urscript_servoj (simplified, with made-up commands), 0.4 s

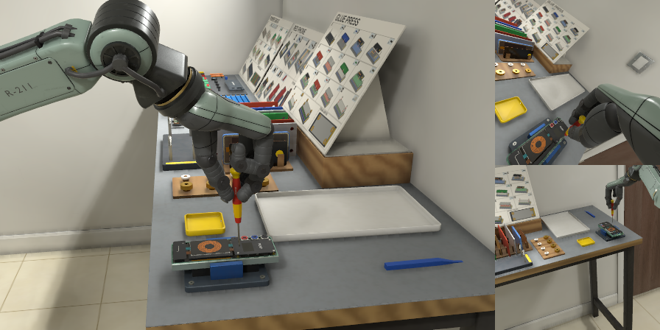R joints 36 7 102 26 -73 -33, 568 -224 148, 11 4 -99, 99 -4 11, 1, tips 22 45 149, 31 67 151, 8 63 149, -14 51 69. Torso joints 824. Base. Camera 245 -787 425, 49 80 -35, 85 -52 0
servoj([0.6324, 0.1198, 1.7738, 0.4499, -1.2805, -0.5739])
rq_move(253)
set_thumb([0.022, 0.045, 0.149])
set_index([0.031, 0.067, 0.151])
set_middle([0.008, 0.063, 0.149])
set_ring([-0.014, 0.051, 0.069])
set_torso([0.824])
set_base([0.000, 0.000, 0.0000])

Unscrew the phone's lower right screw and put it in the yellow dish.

servoj([0.4726, 0.0385, 1.8688, 0.0177, -1.1490, 0.0329])
rq_move(255)
set_thumb([0.023, 0.049, 0.147])
set_index([0.030, 0.060, 0.148])
set_ring([-0.014, 0.051, 0.070])
set_base([0.000, 0.000, -0.0001])
